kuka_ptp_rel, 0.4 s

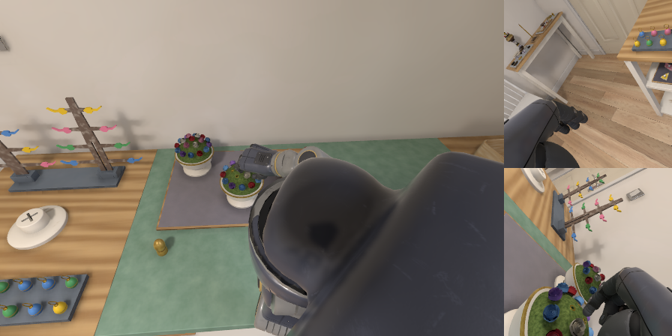R joints 61 12 16 116 53 -93 -78, 332 -502 149, 41 -36 -84, 91 25 34, 15, tips 15 26 124, 16 68 125, 6 44 73, -10 40 65, -21 39 59. L joints 83 72 -46 100 73 -98 3, 422 443 294, 0 0 -100, -100 0 0, 96, tips 15 12 123, 21 -106 124, 4 -106 125, -13 -107 122, -28 -104 102. Torso joints 532. Base. Head -60 43. Camera 73 -71 638, 36 -63 -68, -87 -50 0

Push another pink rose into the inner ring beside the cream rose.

R: PTP_REL {A1 2.17, A2 5.13, A3 1.27, A4 7.31, A5 -5.88, A6 -8.01, A7 11.96}
R: GRIP(17.5)
R: SET_thumb({thumb_x -0.1, thumb_y -1.2, thumb_z 0.0})
R: SET_index({index_x -0.9, index_y 1.9, index_z 0.0})
